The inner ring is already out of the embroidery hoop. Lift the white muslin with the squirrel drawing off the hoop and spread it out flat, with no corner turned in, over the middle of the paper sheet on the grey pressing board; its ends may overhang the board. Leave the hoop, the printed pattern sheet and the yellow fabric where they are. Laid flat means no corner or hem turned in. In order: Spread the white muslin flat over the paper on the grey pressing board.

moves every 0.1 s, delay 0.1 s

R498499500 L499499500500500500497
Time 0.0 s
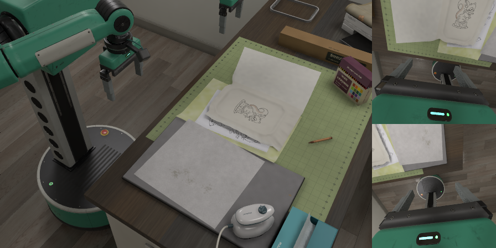C548 R463673441499600500446500416110e382631396 L544691543500600500445500416110e512648630

L499501496500503500500
L499505489500507500494
R496500499 L500509481500511500500
R495500497 L501513475500515500495
R493499496 L501515471500518499500
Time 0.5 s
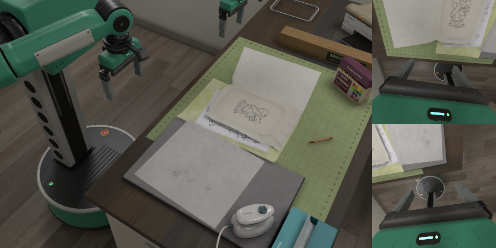C548 R462673441499600500446499416110e382631396 L545694537500600500436500423096e514648627

R492499496 L502515470500519499494
R490499497 L501515471500519500500
R489499496 L501515471500518500495e508503472
R489499496 L501515471499518500500e507502472
R488499495 L502516471499518499494
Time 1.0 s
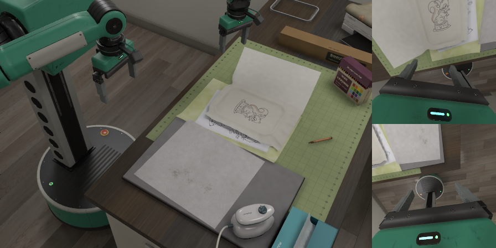C548 R458673439499600500446500416110e378632395 L546702522500600500414500449085e519650613

R488499495 L502516472500518499500
R487500495 L502516472500518500495
R487500494 L502516472500518500500
R487499494 L501517472500518500495
R487499494 L501517472499519499500
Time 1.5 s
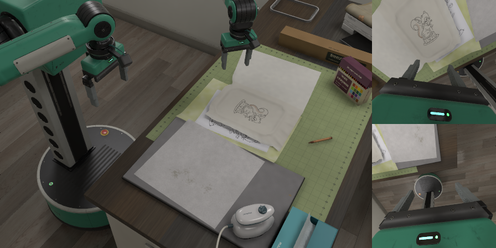C548 R452674436499600500446500416110e372634393 L547711507500600501402500479069e522653598

R486499495 L502517472499519499494
R487499495 L502517473500518500500
R488499496 L501517473500518500495e500509467
R489500496 L501519473500518499500e499510468
R489499496 L502519474499518499494e498510470
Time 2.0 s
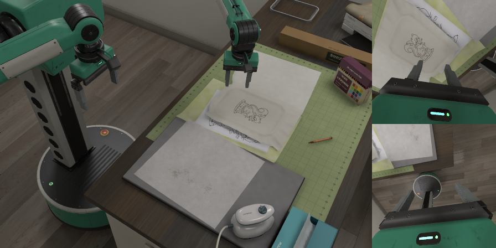C548 R446674432499600500446500416110e364636391 L549722490500600501401500516058e523659580

R490499496 L502519475499518500500
R491499497 L502520475500518500495
R492499498e492500499 L502521475500519499500
R493499498 L501522477500519499500
R495499499 L501519481499514500500
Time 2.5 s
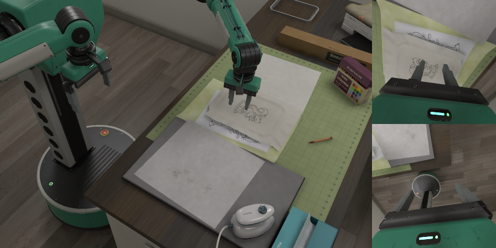C548 R441673430499600500446500416110e360637390 L550733477500600501412500548047e521666565

R496499500 L501516486499508500500
L501509493
L500503498
hold
hold
hold
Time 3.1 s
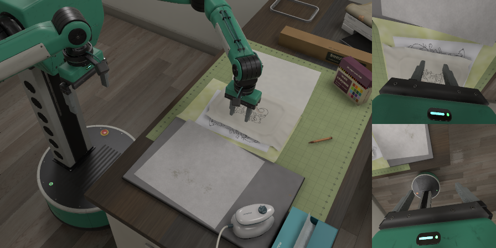C548 R441673430499600500446500416110e359637390 L550738473500600500416500554047e520669560

hold
hold
R499498503 L498498503
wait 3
L500499501
L500501501
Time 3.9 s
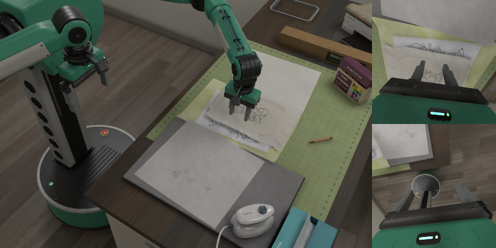C548 R440673430499600500446500416110e359637390 L550738473500600500416500554047e520669561

L500508501
L499516502
L499524502
L500528502
L500526502
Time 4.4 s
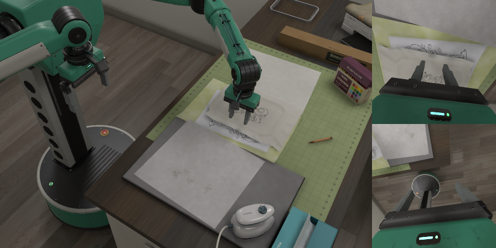C548 R440673430499600500446500416110e359637390 L550744473500600500416500554047e520673561

L499521502
L499515501
L499511501500500500497
L499507501
L499505501
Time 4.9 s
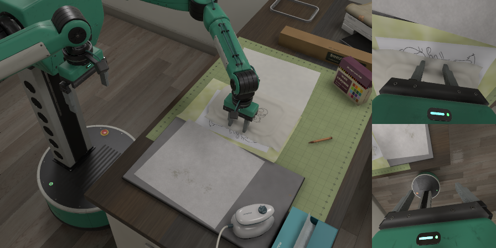C548 R440673430499600500446500416110e359637390 L550753473500600500416500554045e519679559

L499504501
L499503501
hold
hold
L499503501500500500490
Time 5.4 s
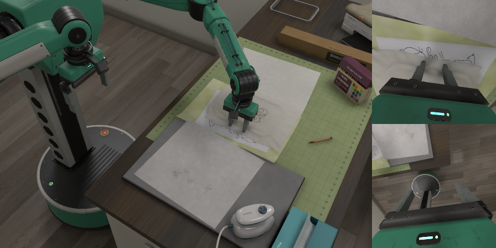C548 R440673430499600500446500416110e359637390 L550753473500600500416500554045e519679559

L499502501
L498502501500500500490
L498502500500500500490
L498502500500500500490
L498501500500500500490
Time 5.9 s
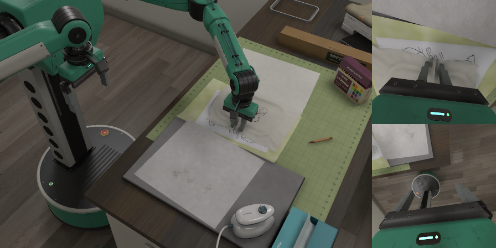C548 R440673430499600500446500416110e359637390 L550753473500600500416500554017e519679559

L498501500500500500492
L498502500500500500492
L498502500
L498501500500501500495
hold
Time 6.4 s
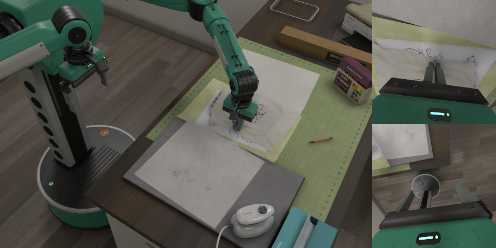C548 R440673430499600500446500416110e359637390 L550753472501600500416501554002e519678559

hold
hold
L499495503
L499490505499499502500
L499480505
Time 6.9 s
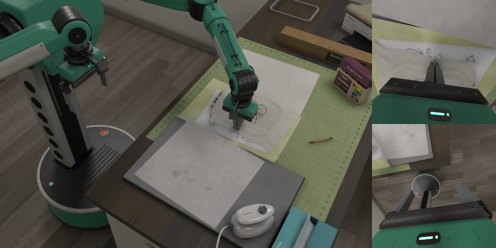C548 R440673430499600500446500416110e359637390 L550752473501600500416500555002e519678559

L499470504
L499458502499500500500
Re502500500 L499451501497500501500e502477506
L499446499495500501500e502476506
L497445498494500501500e501477508
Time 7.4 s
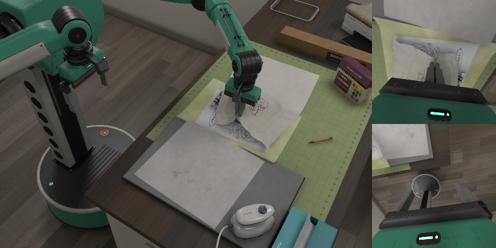C548 R440673430499600500446500416110e359637390 L550733473499600497416501554002e520670563

L495446495494500502500e499479505
L493446491494500502500e498480497
L490448486494500502500e496481494
L486450482494500501500e495482489
L483453477494500501500e493483484
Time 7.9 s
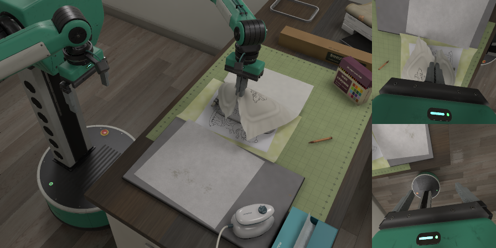C548 R441673430499600500446500416110e359637390 L546703467496599485415505553002e520656565

L481456473494500501500e491484480
L479460469493500502500e490486476
L477464467493500502500e489489473
L474468465493500501500e488490472
L472472463494500501500e485490470
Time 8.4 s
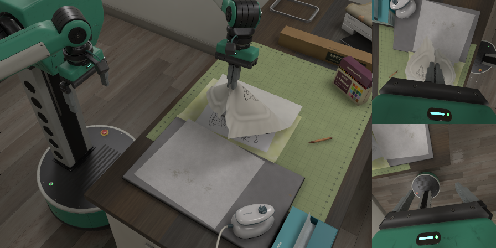C548 R440673430499600500446500416110e359637390 L536685452493597475415508553002e516650556

L470477461493500501500e485493468
L469483460493500501500e484497468
L470490461493500501500e484499469
L472496464494500501500e484501471
R500499502 L478501473495500501500e488504478
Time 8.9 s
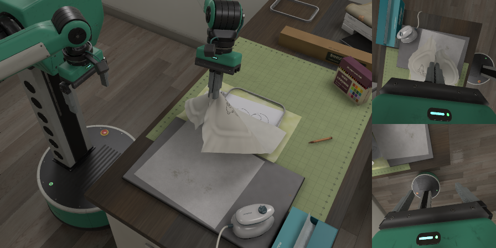C548 R440673430499600500446500416110e359637390 L519676429491593464415512552002e507646539

L486503483
L493502494
L497500500499500500500
L499499502
hold
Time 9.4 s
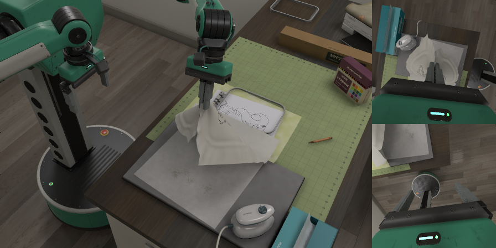C548 R441673430499600500446500416110e359637390 L516677424490592461415513551002e505647536

hold
hold
hold
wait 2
L496501498499500500500
L491505492498500499500
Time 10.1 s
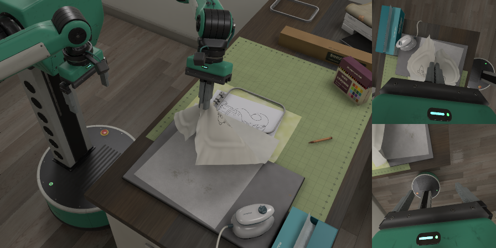C548 R440673430499600500446500416110e359637390 L516677424490592461415513551002e505647536

L484513484497501500500
L479521478496500501500
L477530474495500501500
L475536474494500501500e494522485
L476540476493500501500e495523486
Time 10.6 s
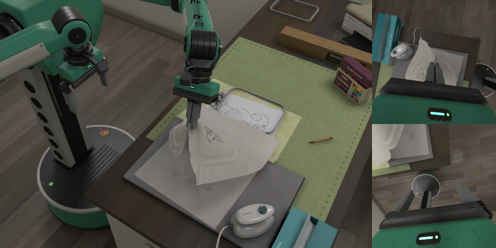C548 R440673430499600500446500416110e359637390 L506688413489589456415515551002e503653530

L477542477493500501500
L478544478494500501500
L479543478494500501500
L479544479494500501500
L480544479494500501500e486529484
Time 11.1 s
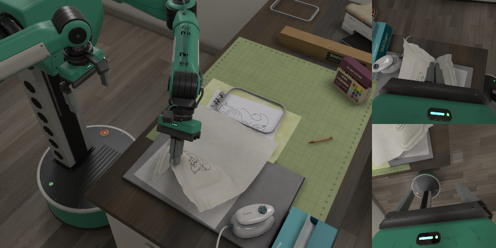C548 R440673430499600500446500416110e359637390 L494713399487583446415519549002e498670523

L481545480496500501500e481527481
L482544482
L484542485
L487538487
L490534491
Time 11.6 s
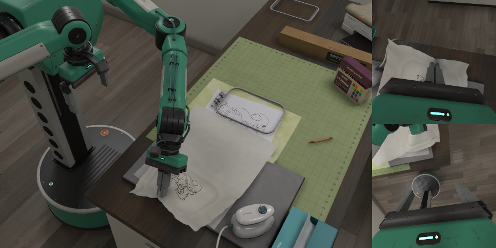C548 R440673430499600500446500416110e359637390 L486734390486581443415519549002e490681516

L491530493
L494523495
L495518497
L497512499
L497508500
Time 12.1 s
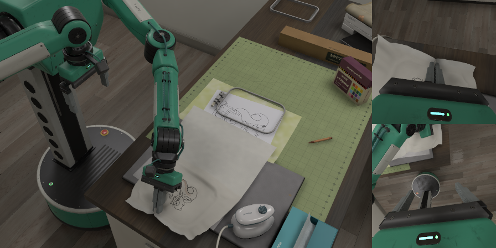C548 R440673430499600500446500416110e359637390 L482749386486581443415519548002e481691510

hold
hold
L499498502
hold
hold
hold
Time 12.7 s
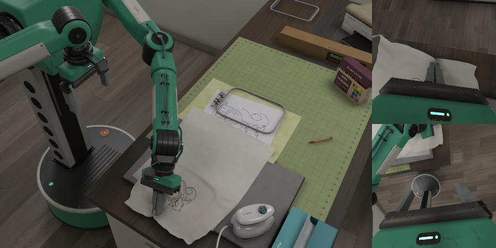C548 R440673430499600500446500416110e359637390 L482750385486581443415519548002e480691509

L499498503
hold
hold
hold
L500498502500500500540
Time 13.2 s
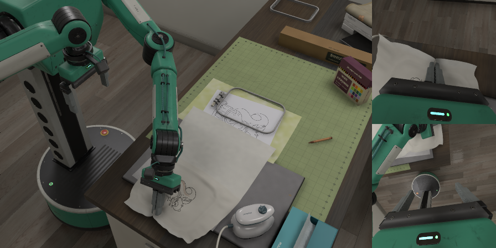C548 R440673430499600500446500416110e359637390 L482750386486581443415519548002e480691510

L499498502500500500540
L499498502500500500540
L499499503500500500521
hold
hold
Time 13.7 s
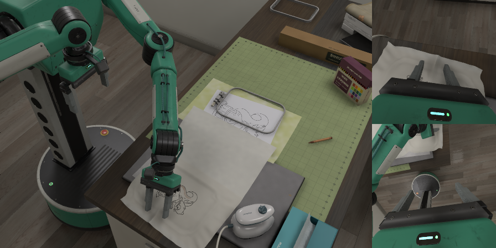C548 R440673430499600500446500416110e359637390 L482750386486581443415519548055e480691510

L500496502
L499491503501500499500
L499483505502500499500e502487498
L498474509504500499500e506479499
L497465513507500498500
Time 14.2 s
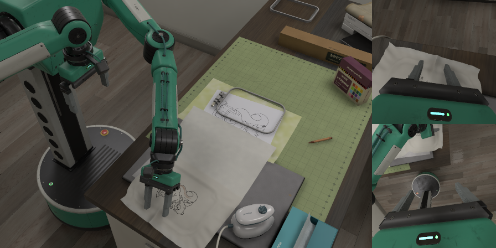C548 R440673430499600500446500416110e359637390 L481747386487582444415519549055e481689510

L494457519509500498500
L493454525509500498500
L493455531509500498500
L491459533509500498500e514468511
L491464534508500498500e514471513
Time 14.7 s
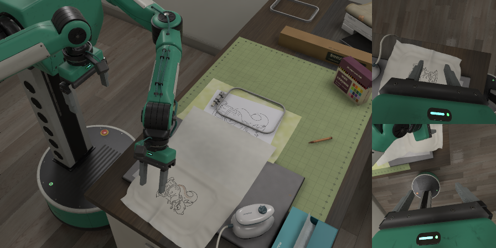C548 R440673430499600500446500416110e359637390 L479724398490590458415515551055e491669516

L491471530506500499500e512477513
L494480522
L496488514
L497494507
hold
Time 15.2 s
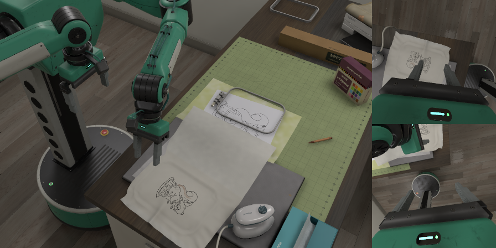C548 R440673430499600500446500416110e359637390 L476713409492593464415513552055e496662521

hold
hold
L500499502
hold
L501499502
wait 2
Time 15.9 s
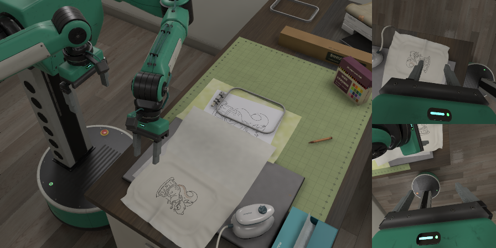C548 R440673430499600500446500416110e359637390 L476713409492593464416513552055e496661521

hold
hold
hold
hold
hold
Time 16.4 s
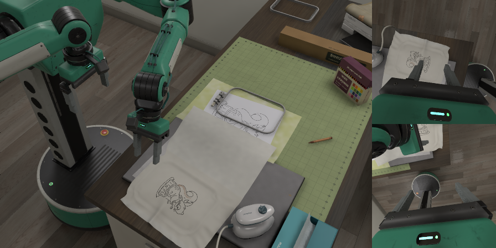C548 R440673430499600500446500416110e359637390 L476713409492593464416513552055e496661521

hold
hold
hold
hold
hold
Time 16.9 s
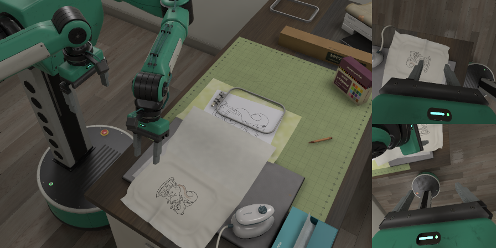C548 R440673430499600500446500416110e359637390 L476713409492593464416513552055e496661521

done
